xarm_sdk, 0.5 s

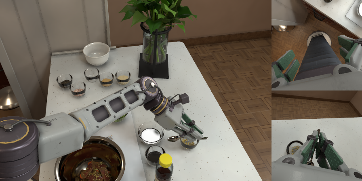R 523 -838 153, 24 -73 -64, -95 -32 0, 6. L 348 -49 347, 0 0 -100, 0 -100 0, 112. Camera -20 -975 851, 60 41 -69, 56 -83 0
right.set_servo_cartesian([522.5, -837.6, 153.0, 179.6, -49.9, -71.1])
right.set_gripper_position(46)
left.set_servo_cartesian([347.6, -48.9, 347.2, -179.9, 0.1, 0.0])
left.set_gripper_position(850)

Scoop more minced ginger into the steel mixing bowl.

right.set_servo_cartesian([524.4, -838.5, 151.0, 179.5, -49.9, -71.0])
right.set_gripper_position(0)
left.set_servo_cartesian([349.0, -49.4, 346.8, -179.9, 0.1, 0.0])
